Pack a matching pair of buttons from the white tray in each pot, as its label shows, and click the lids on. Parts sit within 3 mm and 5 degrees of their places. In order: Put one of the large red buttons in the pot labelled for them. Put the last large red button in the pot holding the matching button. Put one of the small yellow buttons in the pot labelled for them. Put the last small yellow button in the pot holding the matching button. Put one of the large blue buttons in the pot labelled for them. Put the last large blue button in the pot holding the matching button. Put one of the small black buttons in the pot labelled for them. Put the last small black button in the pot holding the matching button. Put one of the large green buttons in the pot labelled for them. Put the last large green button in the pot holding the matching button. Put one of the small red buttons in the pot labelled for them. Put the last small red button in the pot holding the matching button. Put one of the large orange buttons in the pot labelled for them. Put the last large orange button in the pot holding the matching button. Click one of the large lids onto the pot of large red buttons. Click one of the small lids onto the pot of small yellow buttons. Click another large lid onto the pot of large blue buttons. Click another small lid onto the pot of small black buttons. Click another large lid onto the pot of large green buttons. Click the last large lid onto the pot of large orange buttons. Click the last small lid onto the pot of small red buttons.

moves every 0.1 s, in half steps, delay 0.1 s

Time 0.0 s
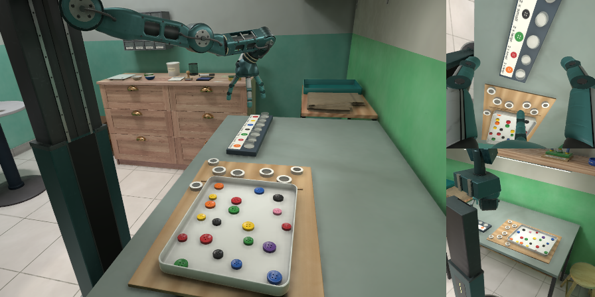C524 R522574541500600500589500454148t500416653i573542653m427542653e479512503

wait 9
R502500498
R509502487498506498500t500506500i495497500m505497500
R518504471496512498500t500512500i490494500m510494500
R527506452494520496500t500511500i490494500m510494500
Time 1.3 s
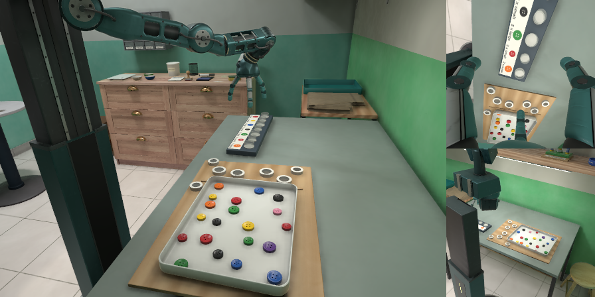C524 R523574539501600499587499451145t500419653i570540653m430540653e479512503

R537506440492528494500t500509500i491495500m509495500
R542510429492532494500t500506500i491495500m509495500
R542510423492534494500t500505500i491495500m509495500
R539510422492536494500t500505500i491495500m509495500
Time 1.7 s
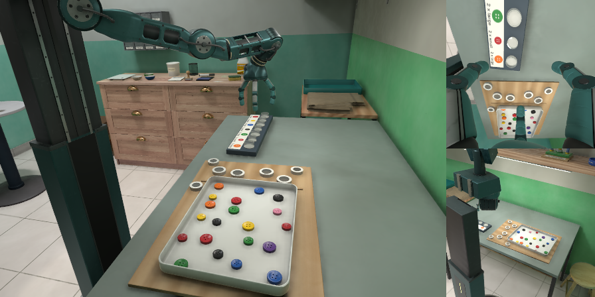C524 R533576523503600492573492432115t500432653i556532653m444532653e481517493

R536510424494536492500t500507500i491495500m509495500
R534510424494536492500t500508500i490495500m509495500
R530510424494536492500t500508500i490494500m510494500
R528510424494536494500t500508500i490494500m510494500
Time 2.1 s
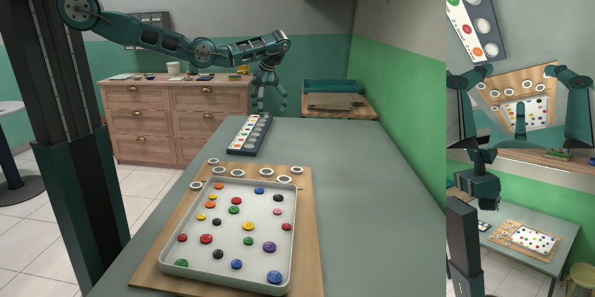C524 R539578508505599486554486417096t500440653i547527653m453527653e482522486

R523510422494536494500t500508500i490494495m510494496
R521508423496536492500t500508500i490494490m510494490
R520510425496536492500t500508500i490494486m510494486
R516510425496536494500t500511495i490494488m510494488
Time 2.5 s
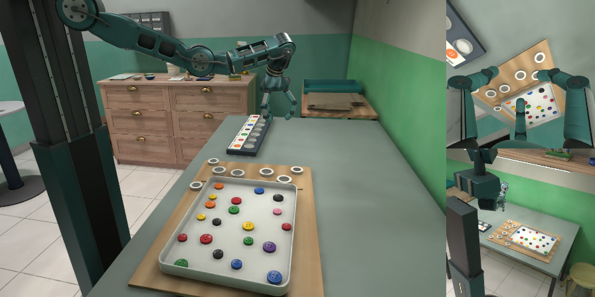C524 R545581489505598481525480405065t500451653i532518644m468518644e481528475

R511510423496536494500t500512491i491495493m509495493
R509510423498536494500t500512487i495497497m508496497
R506510426498536494500t500512488i497498499m502499499
R504510426498538492500t500510492i497498499m503498499
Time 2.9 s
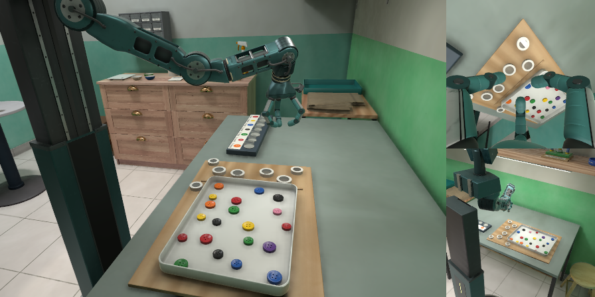C524 R547583475503597478501478402044t500464642i524514637m477513637e480531469

R500510426498536492500t500508496
R496508426498536494500t500504500i499500500m501500500
R494508426500536494500t500497503i495497498m505497497
R492510426500536494500t500493502i499500500m501500500
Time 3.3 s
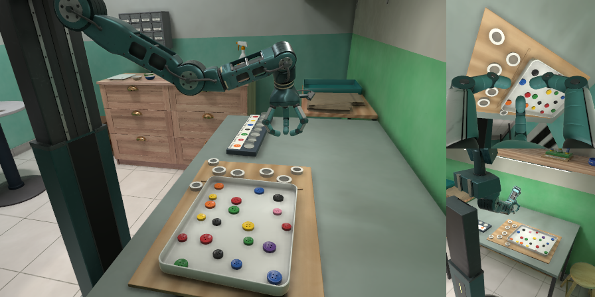C524 R546584459502597476473477406035t500473637i522513636m478513637e476537461

R488510427500536494500t500501499
R484510429500536494500t500505498m498501501
R480510429500538494500
R476510429502538496500t500503499
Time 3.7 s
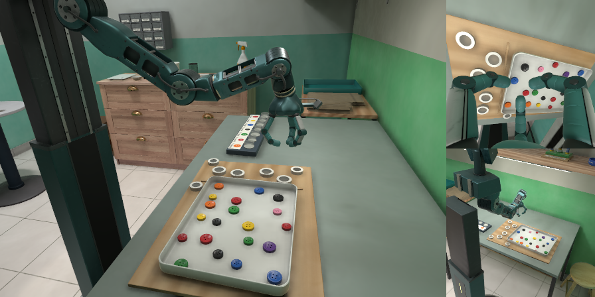C524 R543587443499597476447479417033t500473637i521512636m479512636e472542454

R474510431502536494500
R472510434502536494500
R468510434502536496500
R464510436502536496500
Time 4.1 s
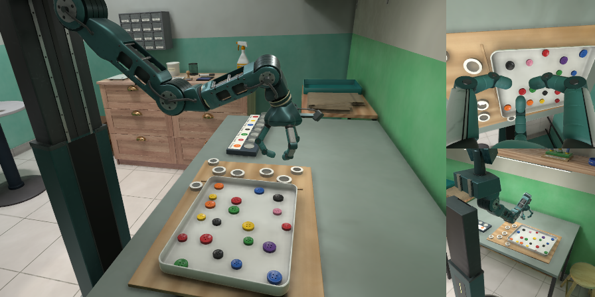C524 R537589428497598479426483435033t500475636i521512636m479512636e466547448

R462512438502536494500
R458510440502536494500
R457510442504536496500
R453510447504536496500
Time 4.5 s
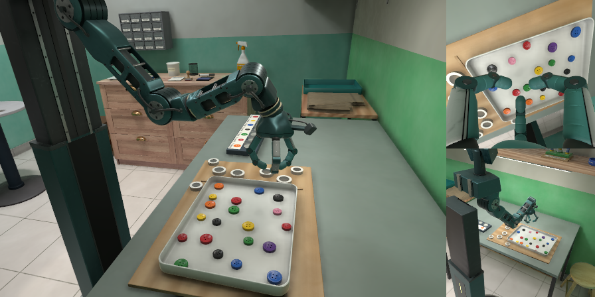C524 R527592413495598482409488461033t500475636i521512636m478512636e457553442

R451510449504536496500
R447510451504536496500
R445510453504538496500
R443512457506538496500
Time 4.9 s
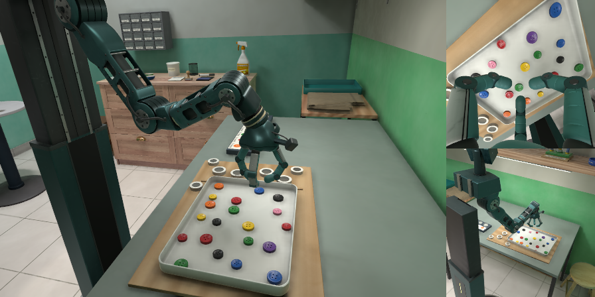C524 R518593403495599487402492484033t500475636i521512636m478512636e451557440

R441510459506536496500
R440510461506536494500
R438512466506536494500
R436512470506536496500
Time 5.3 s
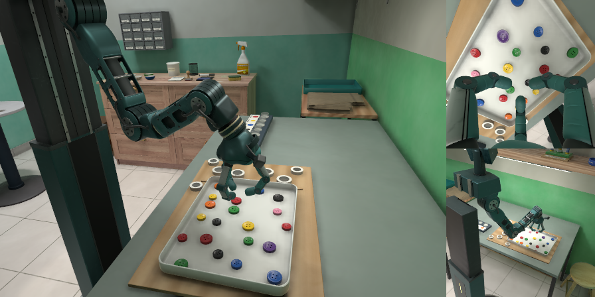C524 R505596395496600493401497511033t500475636i521512636m478512636e442562438

R436510474506536496500
R439510480506534496500
R445510483506530496500
R455508489504522498500
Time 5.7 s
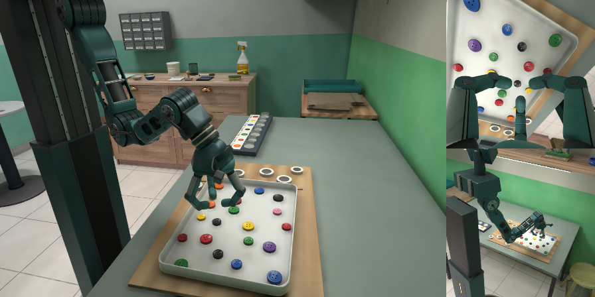C524 R491598390499600498407500537033t500475636i521512636m478512636e433566439

R470504494502516500500
R486502497
R496502498500502500500
hold
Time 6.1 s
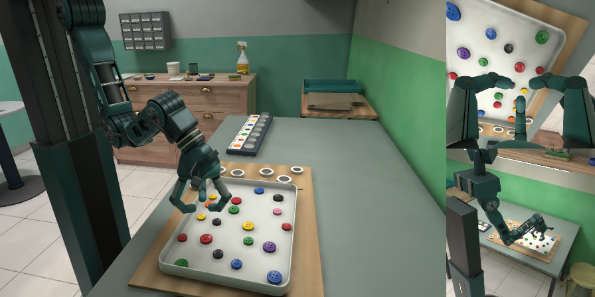C524 R486599389500600500411500546033t500475636i521512636m478512636e429568441

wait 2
R500498500
Re504510496
Re508520492
Re509526489
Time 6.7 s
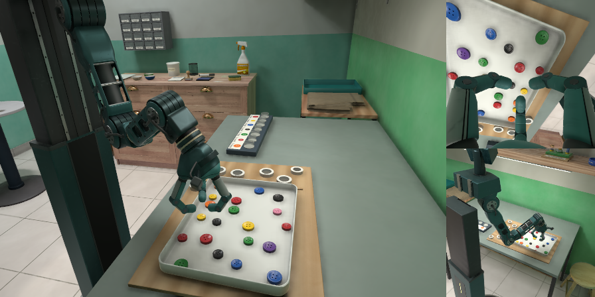C524 R486599388500600500411500546033t500475636i521512636m478512636e429569440

Re511528489
Re511528487
Re513528487
Re511524489
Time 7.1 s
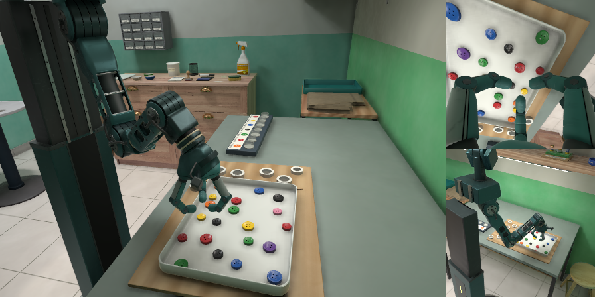C524 R486599388500600500411500546033t500475636i521512636m478512636e431576438

R500500500e510518491
Re506512494
hold
hold
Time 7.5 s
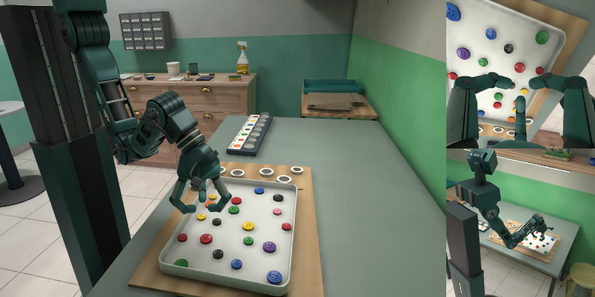C524 R486599388500600500411500546033t500475636i521512636m478512636e433579436

hold
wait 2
R500500498500502500500 B500500501
R498500498 B500500502
R498500498 B500500504
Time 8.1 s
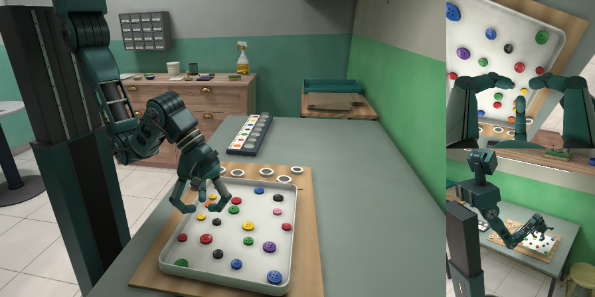C524 R486599388500600500411500546033t500475636i521512636m478512636e433579436

R498500498 B500500506
R496500496 B500500507
R494500494500502500500 B500500508
R494500492 B500500509
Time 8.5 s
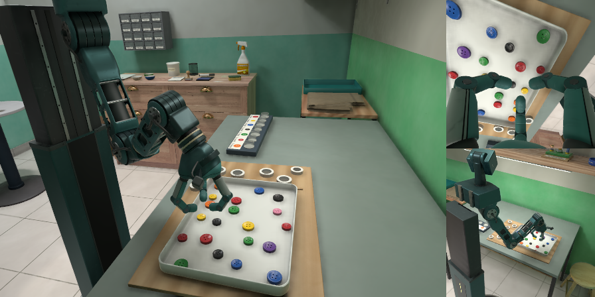C524 R486599389500600500411500545033t500475636i521512636m478512636e433579437

R492500490500504500500 B500500510
R490500486500504500500 B500500512
R488500484500504500500 B500500513
R486500484500504500500 B500500514
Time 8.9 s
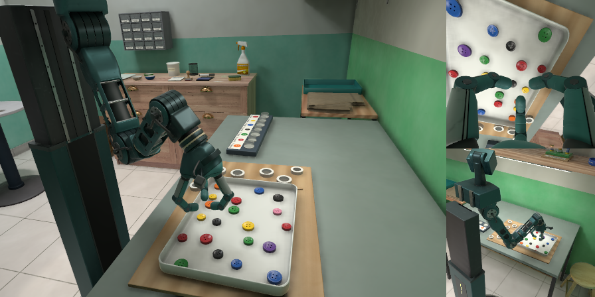C524 R487599390500600500411500545033t500475636i521512636m478512636e434579437

R486500484500506500500 B500500515
R484500482500506500500 B500500516
R482500480500506500500 B500500517
R481500477500506500500 B500500518
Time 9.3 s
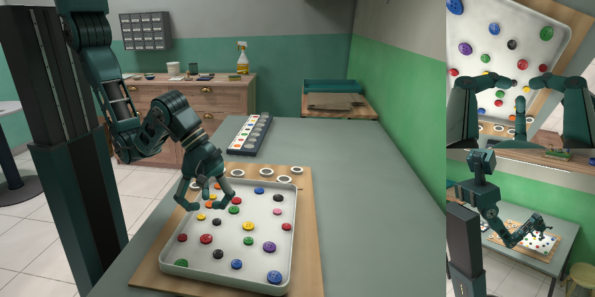C524 R488599391500600500410500544033t500475636i521512636m478512636e434579438

R479500477500506500500 B500500519
R479500477500506500500 B500500519
R478500474500508500500 B500500520
R476500472500508500500 B500500521
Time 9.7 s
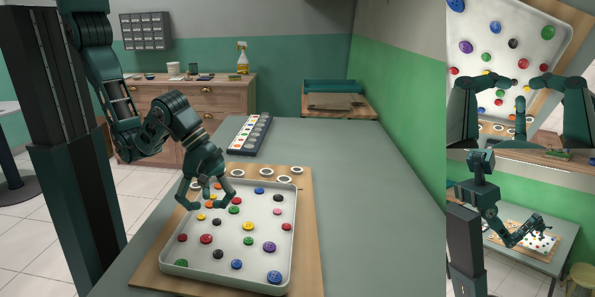C524 R488599392500600500410500543033t500475636i521512636m478512636e435578439

R477500471500508502500 B500500522
R477500473498508502500 B500500523
R476500470498508500500 B500500523
R472500469500510500500 B500500524
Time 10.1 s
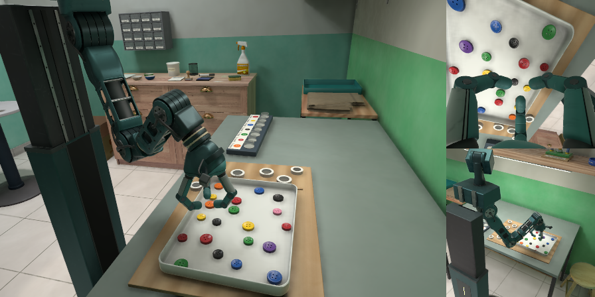C524 R489599392500600500410500543033t500475636i521512636m478512636e435578439

R471500469500510500500 B500500524
R472500468500510500500 B500500524
R472500467500510500500 B500500524
R473500467500510500500 B500500525
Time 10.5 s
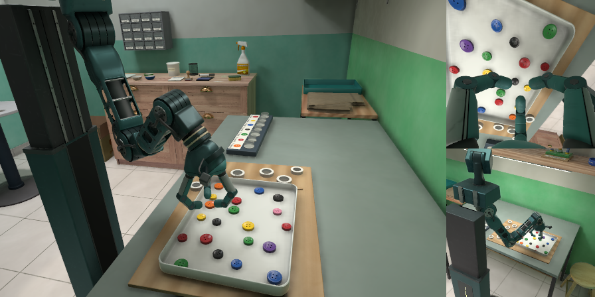C524 R489599392500600500410500543033t500475636i521512636m478512636e435578440

R471500466500508500500 B500500525
R472500467500508500500 B500500525
R470500466499510502500 B500500525
R471500466499510502500 B500500525
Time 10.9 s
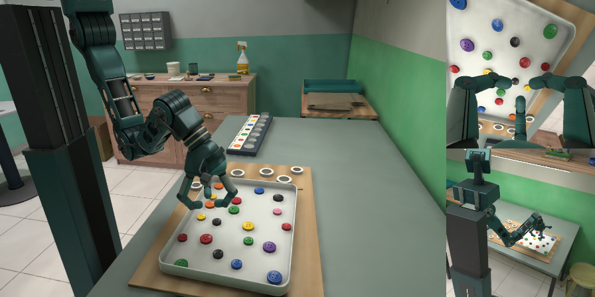C524 R489599393500600500409500542033t500475636i521512636m478512636e436578441

R472500465500510500500 B500500524
R472500465500510500500 B500500524
R470500465500510500500 B500500524
R470500467498510499500 B500500524
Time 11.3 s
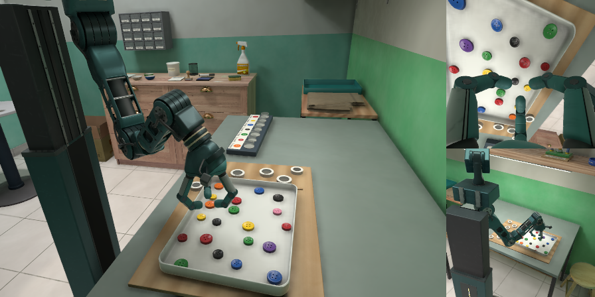C524 R489599392500600500409500542033t500475636i521512636m478512636e436577441

R473500467498510499500 B500500523
R472500468500510500500 B500500523
R473498468500510500500 B500500522
R473500469499508502500 B500500521
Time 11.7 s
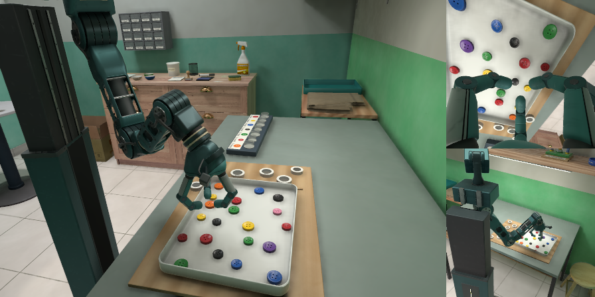C524 R489599392500600500410500543033t500475636i521512636m478512636e436577442

R473500469499508502500 B500500520
R475500471500508500500 B500500520
R477500471500508500500 B500500519
R476500473500508500500 B500500518
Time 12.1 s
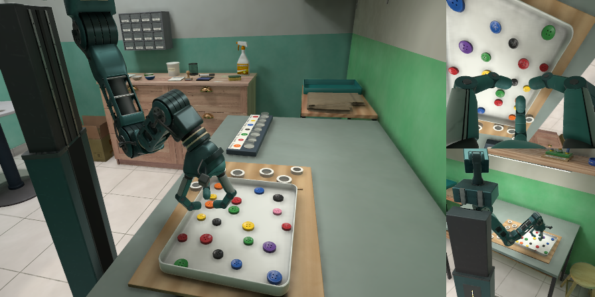C524 R488599392500600500410500543033t500475636i521512636m478512636e436576442

R478498474500508500500 B500500517
R478498475500508500500 B500500516
R480500476500508500500 B500500515
R481500478500506500500 B500500514
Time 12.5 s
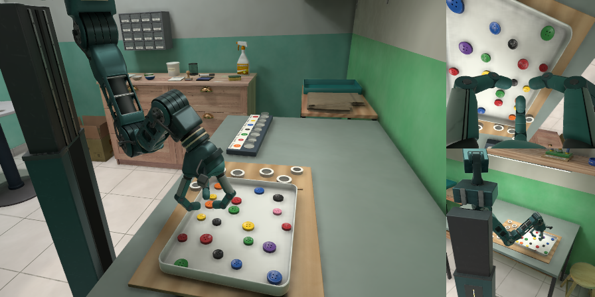C524 R488599391500600500410500544033t500475636i521512636m478512636e436576442

R484500480500506500500 B500500512
R483500482499506502500 B500500511
R485500483499504502500 B500500510
R486500485500504500500 B500500509
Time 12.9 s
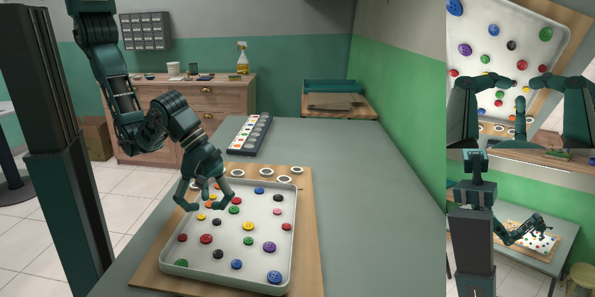C524 R487599390500600500411500545033t500475636i521512636m478512636e436575442

R488500486500504500500 B500500508
R489500487500504500500 B500500507
R491500489 B500500505
R491500491500502500500 B500500503
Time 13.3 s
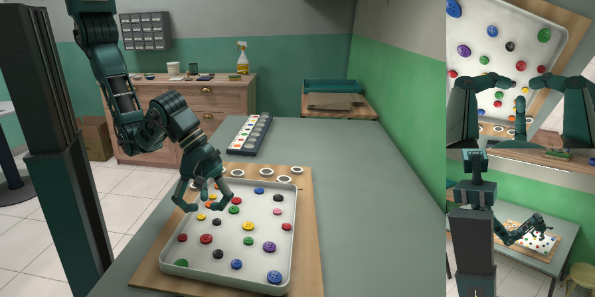C524 R487599390500600500411500545033t500475636i521512636m478512636e436575442

R493500492500502500500 B500500502
R495500496500502500500
hold
R497500500 B501500500
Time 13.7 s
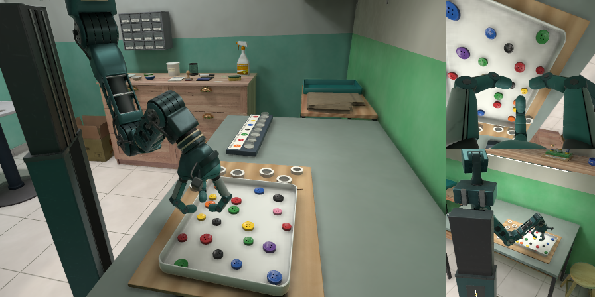C524 R486599389500600500411500546033t500475636i521512636m478512636e436575442

R494500498 B502500500
R494500498 B504500500
R494500498 B504500500
R491500498 B505500500
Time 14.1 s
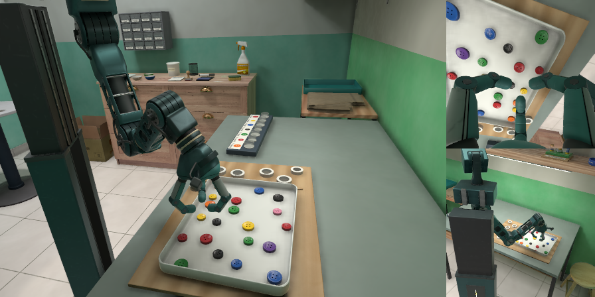C524 R486599389500600500411500546033t500475636i521512636m478512636e436575442

R487500498 B506500499
R485500497 B507500499
R485500497 B508500500
R485500497 B508500500
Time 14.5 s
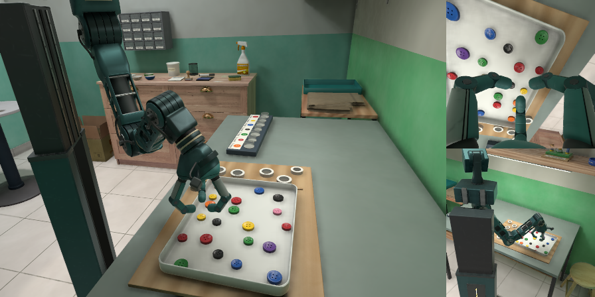C524 R485599388500600500411500546033t500475636i521512636m478512636e437576442

R482500497 B509500500
R481500496 B510500500
R479500495 B511500500
R478500496 B512500500
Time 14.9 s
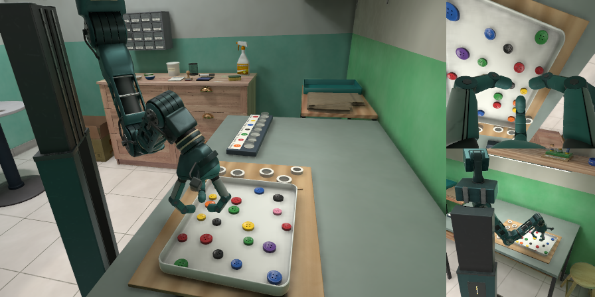C524 R485599388500600500411500546033t500475636i521512636m478512636e439576443

R476500495 B512500500
R476500495 B513500500
R474500495 B514500500
R472500494 B514500500
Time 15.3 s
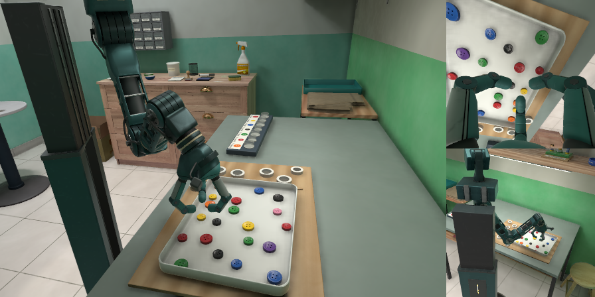C524 R486599388500600500411500546033t500475636i521512636m478512636e442577444

R472500494 B514500501
R470500493 B515500501
R470500493 B516500500
R470500493 B516500500
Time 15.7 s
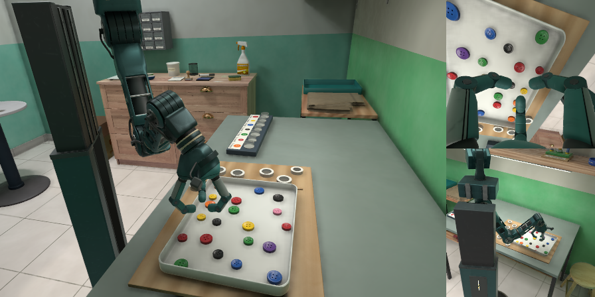C524 R486599389500600500411500546033t500475636i521512636m478512636e445578446

R469500495 B516500500
R468500493 B517500500
R466500492 B517500500
R466500492 B517500500
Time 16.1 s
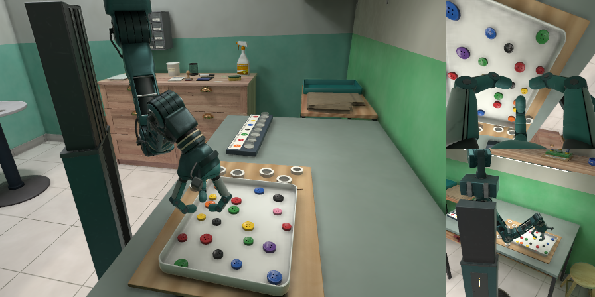C524 R486599389500600500411500546033t500475636i521512636m478512636e449578447

R468500493 B517500500
R468500493 B517500500
R466500492 B517500500
R466498492 B517500500
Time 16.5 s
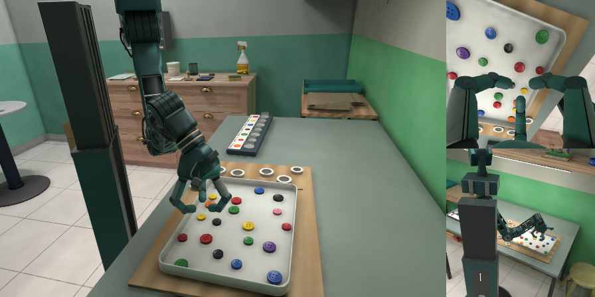C524 R486599389500600500411500546033t500475636i521512636m478512636e454579448

R466498492 B518500500
R468500493 B518500500
R469502495 B517500500
R468500493 B516500500
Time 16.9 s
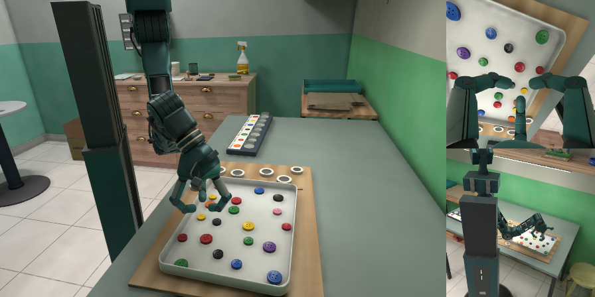C524 R486599389500600500411500546033t500475636i521512636m478512636e458579449

R466500492 B516500500
R469500492 B516500500
R470500493 B516500500
R470500493 B516500500
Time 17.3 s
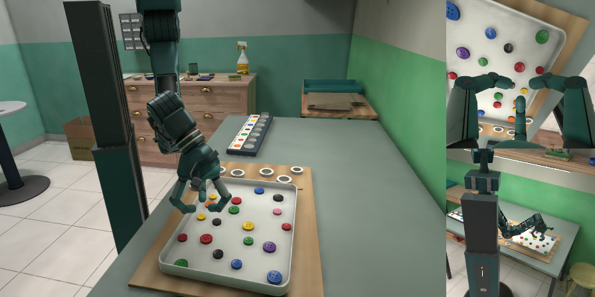C524 R486599389500600500411500546033t500475636i521512636m478512636e461579450

R472500494 B515500500
R472498494 B514500500
R472498494 B514500500
R473500493 B514500500
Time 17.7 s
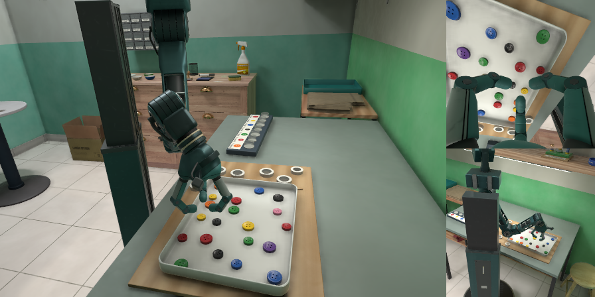C524 R486599389500600500411500546033t500475636i521512636m478512636e465579451

R476500495 B513500500
R478500496 B512500500
R478500496 B511500500
R479500495 B510500500
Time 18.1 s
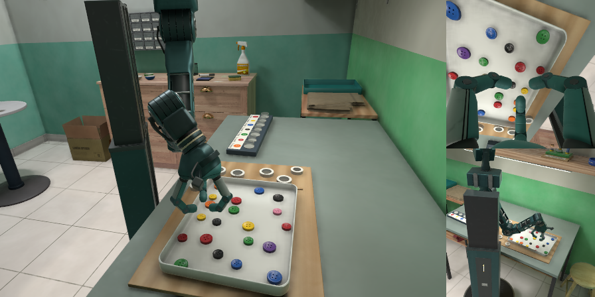C524 R486599389500600500411500546033t500475636i521512636m478512636e468579451

R479500495 B510500500
R482500497 B509500500
R485500497 B508500500
R487500498 B507500500
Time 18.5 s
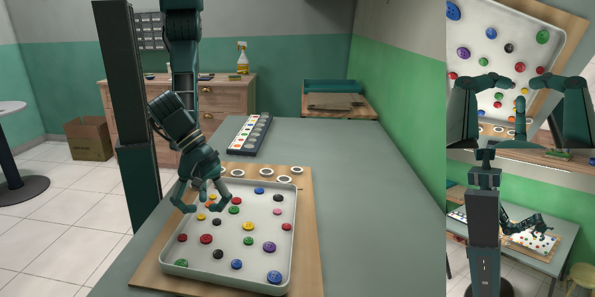C524 R486599389500600500411500546033t500475636i521512636m478512636e471578451

R487500498 B507500500
R488500499 B506500500
R491500498 B505500500
R493500500 B504500501
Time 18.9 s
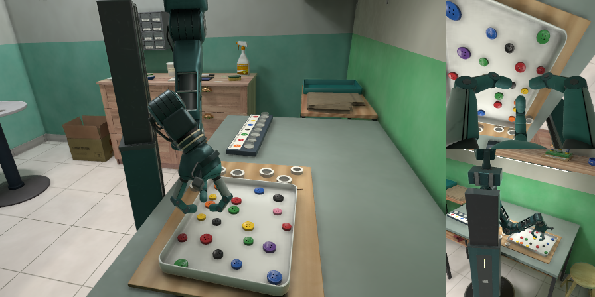C524 R486599389500600500411500546033t500475636i521512636m478512636e472578452

R494500498
R496500499 B502500500
hold
hold
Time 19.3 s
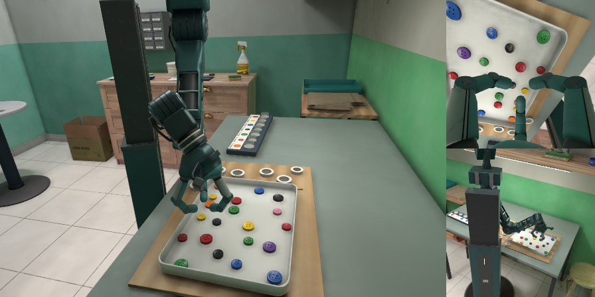C524 R486599389500600500411500545033t500475636i521512636m478512636e473578452

hold
E491497
E467489
E435478
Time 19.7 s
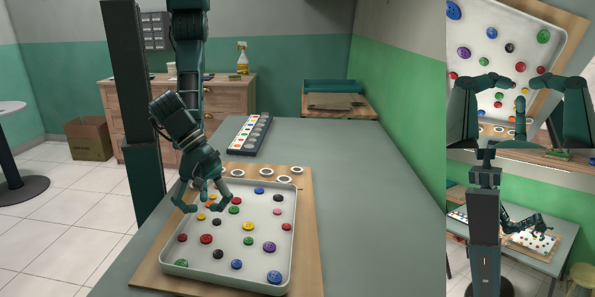C524 R486599389500600500411500546033t500475636i521512636m478512636e473578452

E402467
E378459
E366455
E370457
